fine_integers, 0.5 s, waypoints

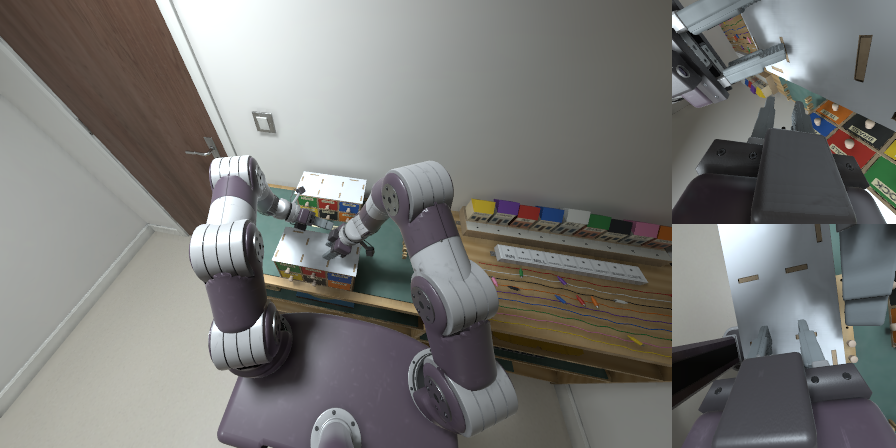R 392 120 176, -1 51 -86, 100 0 -1, 40. L 478 144 204, 17 -84 -52, 48 53 -70, 27. Base. Camera 11 16 869, 58 12 -81, 20 -98 0
39169,12021,17584,-19217,-19204,-5148,3978,47754,14361,20379,5081,23871,-12675,2700,0,0,0

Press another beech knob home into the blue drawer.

39129,12025,16327,-19276,-19343,-5090,4011,53593,8757,12868,13989,20252,-8998,2700,-1,-2,0
